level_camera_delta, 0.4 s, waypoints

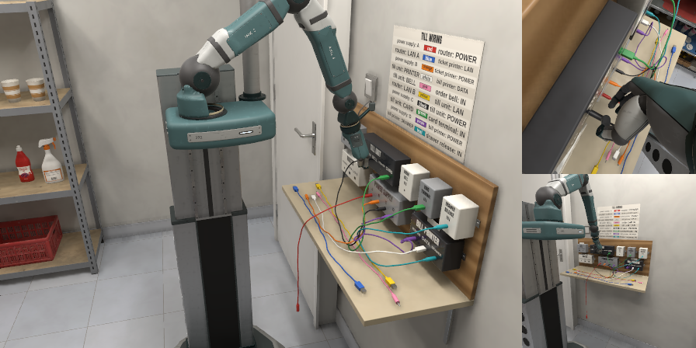R 326 578 1368, 21 73 65, 16 63 -76, 9, tips 18 30 106, 18 65 108, 6 43 74. Base. Camera 1664, -1 41 91, 100 3 0

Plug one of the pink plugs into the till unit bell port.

R399478395478459475501t500500500i500500500m500500500 B500500500
